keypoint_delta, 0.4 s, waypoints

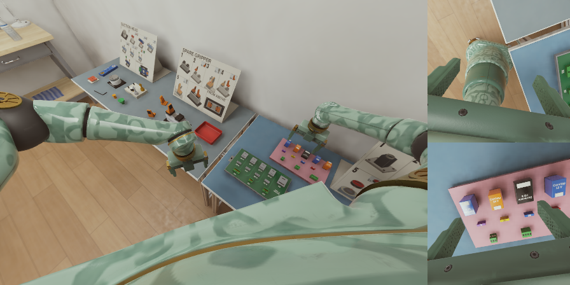R 422 615 407, -1 100 -1, 77 0 -64, 110. L -90 541 246, 0 100 0, 95 0 30, 110. Base. Camera 699, 0 83 56, 100 0 0

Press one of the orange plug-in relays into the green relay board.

R501503501 L500501500 B500500500
